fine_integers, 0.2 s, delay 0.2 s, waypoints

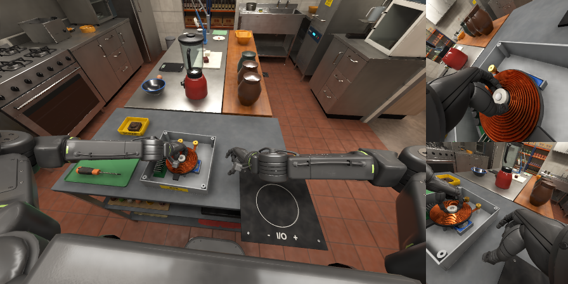R 403 -24 153, -6 43 -90, 99 16 1, 40, tips 12 3 105, 13 75 105, 5 36 62, -8 34 56, -17 33 50. L 458 185 76, 0 0 -100, -94 34 0, 32, tips 13 -16 105, 20 -60 105, 5 -61 105, -8 -36 47, -18 -35 43. Base. Head 6 52. Camera 129 8 628, 62 6 -78, 10 -99 0
40292,-2429,15293,-17984,-21106,-4173,4013,1221,300,10459,1278,7520,10548,548,3626,6239,-813,3355,5550,-1745,3277,5023,45797,18489,7642,17984,-25720,1,3163,1282,-1631,10460,2004,-5988,10535,506,-6119,10541,-829,-3599,4689,-1846,-3529,4257,0,0,0,1002,8988

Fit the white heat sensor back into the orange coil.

40304,-2432,15287,-18029,-21044,-4175,3985,1243,364,10417,1282,7538,10547,551,3632,6187,-762,3361,5541,-1761,3282,5026,45785,18490,7643,18070,-25680,85,3484,1276,-1516,10460,1984,-6123,10552,507,-6246,10538,-836,-3614,4668,-1819,-3531,4255,3,34,4,1000,8989
